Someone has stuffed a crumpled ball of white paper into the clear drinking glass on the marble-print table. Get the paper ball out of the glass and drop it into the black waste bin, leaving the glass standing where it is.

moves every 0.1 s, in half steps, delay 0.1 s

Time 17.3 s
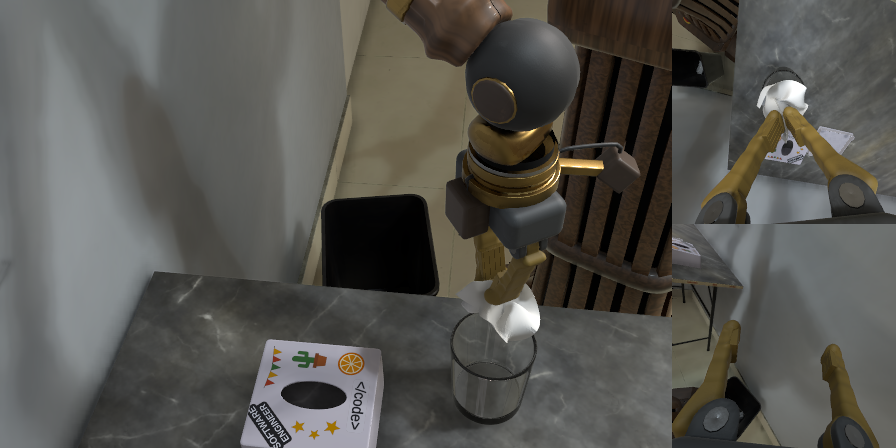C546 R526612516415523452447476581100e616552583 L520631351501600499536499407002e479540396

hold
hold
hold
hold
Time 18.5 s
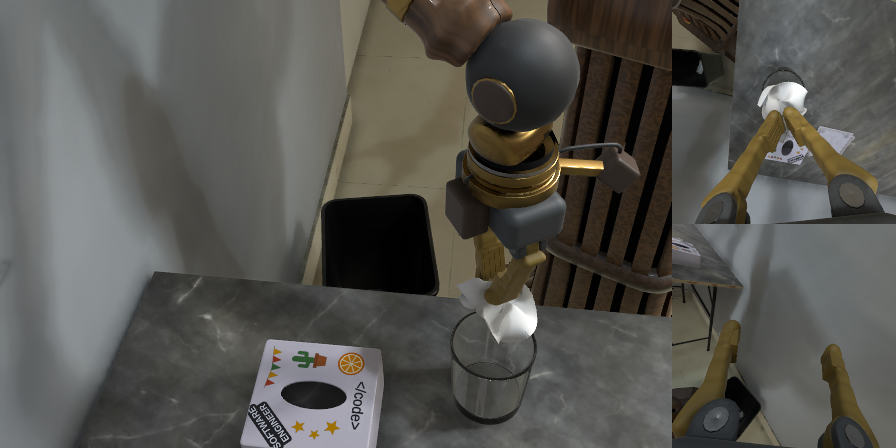C546 R526612516415523452447476581100e616552583 L520631351500600500535499407002e479540396

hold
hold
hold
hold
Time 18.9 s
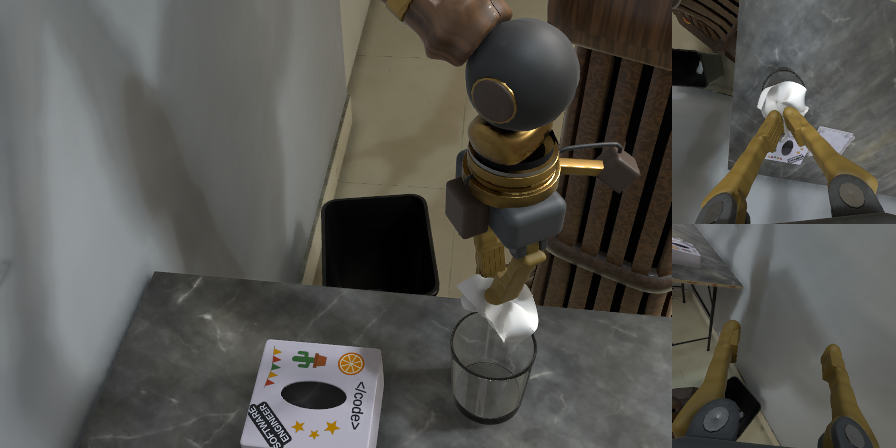C546 R526612516415523452447476581100e616552583 L520631351501600500535499407002e479540396

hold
L493500509503496501500
L482500525504492500500e499488568
L467500545507486501500e499480590
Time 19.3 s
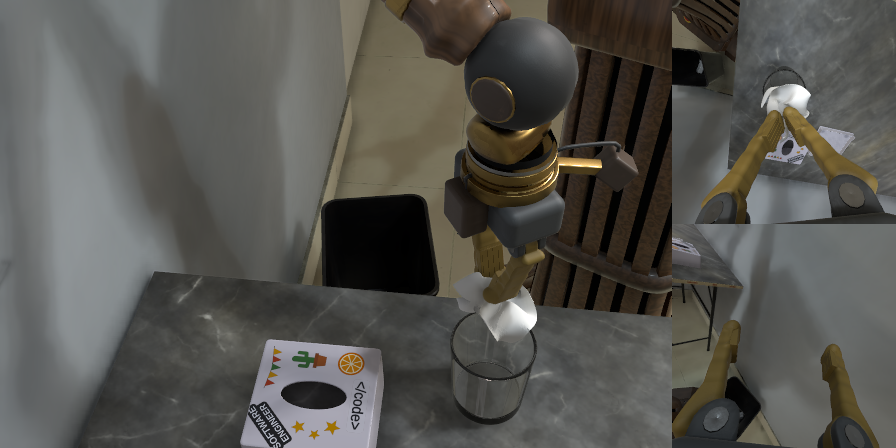C546 R526612516415523452447476581100e616552583 L520631351500600500536499407002e479540396

R502498495 L453502564509480501500e506474604
L442504584513474501500e510464620
L434508600515470500500
L433512612515466500500
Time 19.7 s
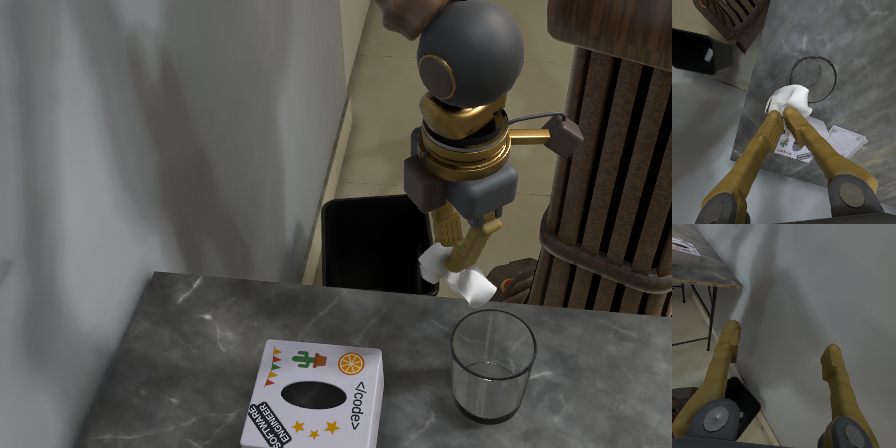C546 R526612516415523452447476581100e616552583 L511632363500600505547505412002e480537407

L434516620514466498500
L438520623516464497500e535470618
L441524626516464497500e538478608
L446530628516464497500e538484597
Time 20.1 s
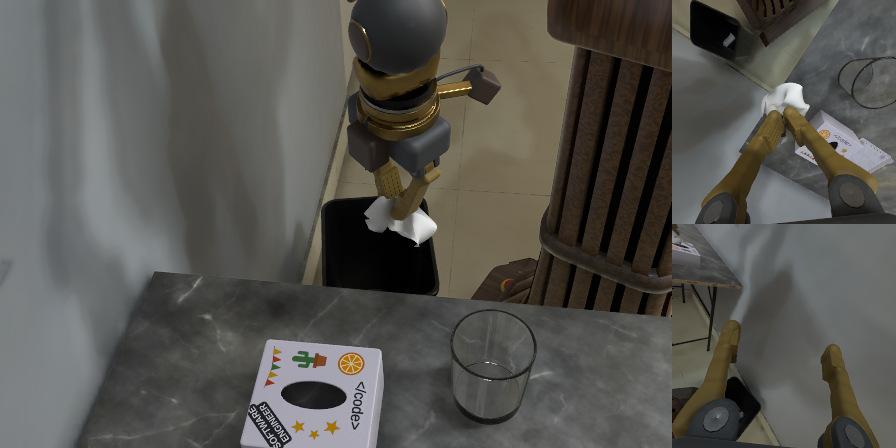C546 R526612516415523452447476581100e616552583 L500635383500599513564510424002e484531423

L451534630516464497500e536488589
L458536629515466495500e535496581
L465540631515466495500
L469544631515466494500
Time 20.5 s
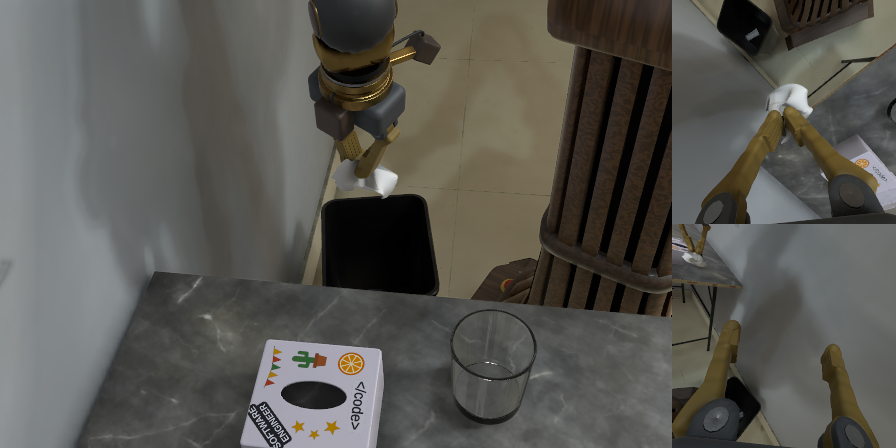C546 R526612516415523452447476581100e616552583 L491640405498598521578514439002e489529436

L474548631515464494500
L480550631515464494500
L485552631516466491500e517526545
L488556629516466491500
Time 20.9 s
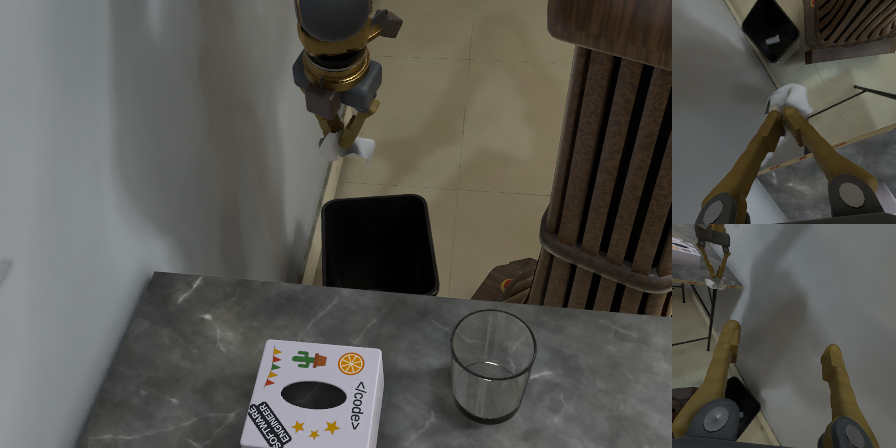C546 R526612516415523452447476581100e616552583 L486649427497596528589515458002e493529445

L492560628515466489500
L494562627513466490500
L497566625513466490500
L501568624513468490500
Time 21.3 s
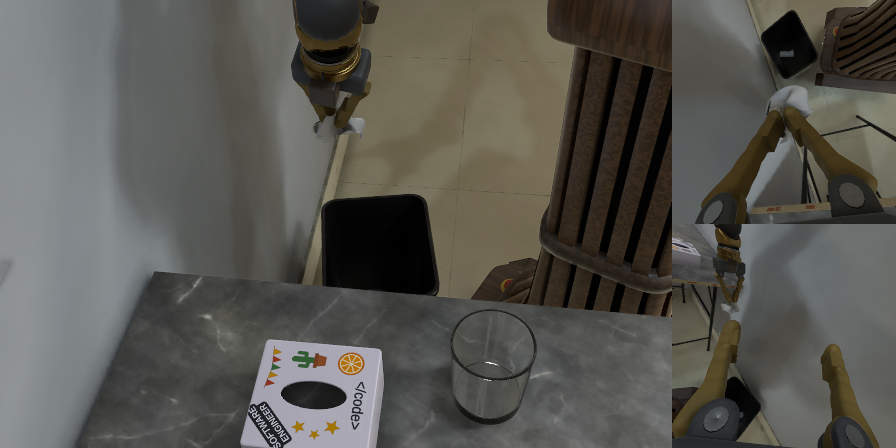C546 R526612516415523452447476581100e616552583 L484659448497594534597512477002e495535452

L504572620512468488500
L507576617512468488500
L508578614512466486500
L512582613512466486500
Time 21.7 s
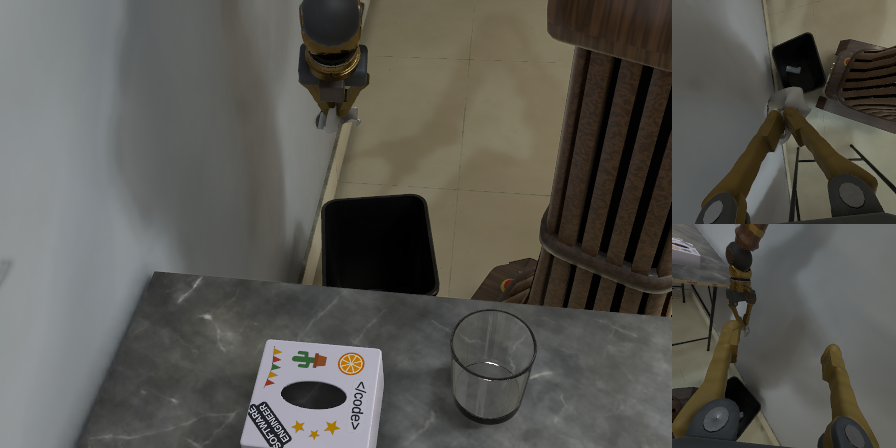C546 R526612516415523452447476581100e616552583 L484671469496592540600506496002e495544456

L513586610512468486500
L517590604510468487500
L519594599509468485500
L525598594508468483500
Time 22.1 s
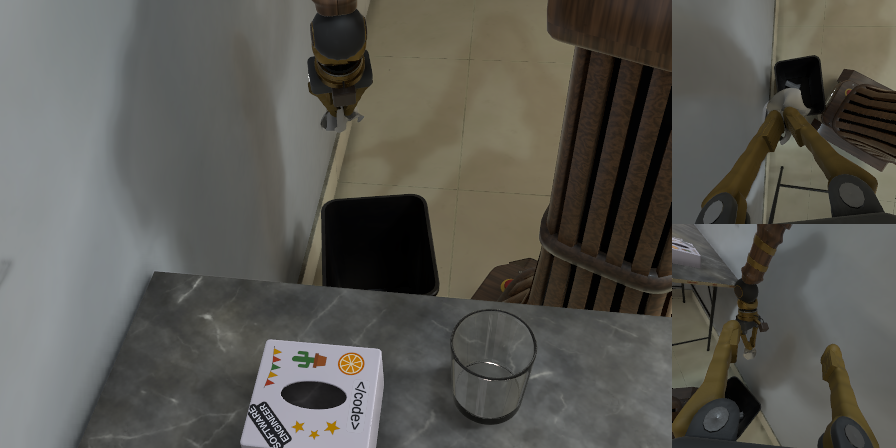C546 R526612516415523452447476581100e616552583 L485686488496589545599497515002e496559460

L529602588508468483500
L535606576508470483500
L539606566508470483500
L542598547507474486500
